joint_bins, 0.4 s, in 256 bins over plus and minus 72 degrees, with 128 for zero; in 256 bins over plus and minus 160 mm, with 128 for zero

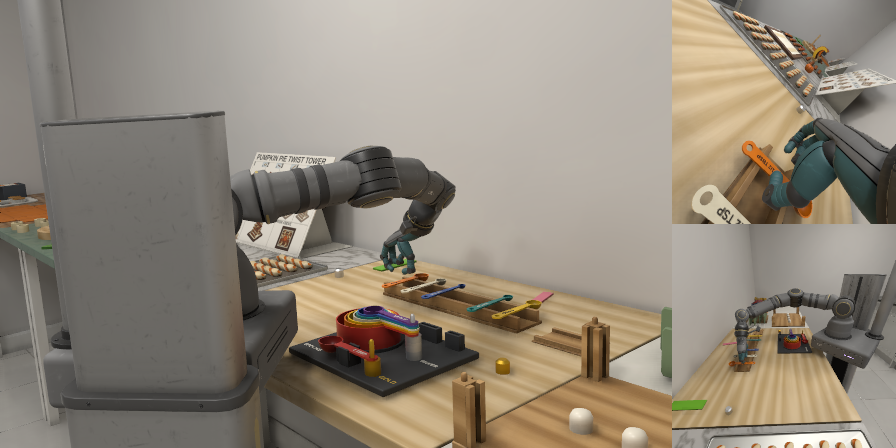R joints 72 81 68 63 -35 61 -74, 520 -248 48, -1 1 -100, 68 73 0, 18, tips 14 18 90, 14 60 92, 5 36 62. Torso joints 596. Base. Camera -929 -365 444, 97 17 -19, 16 -99 -6

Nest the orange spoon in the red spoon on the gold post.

128 129 128 128 128 127 128 56 128 128 128 128 128 128 128 128 128 128 128 128 128
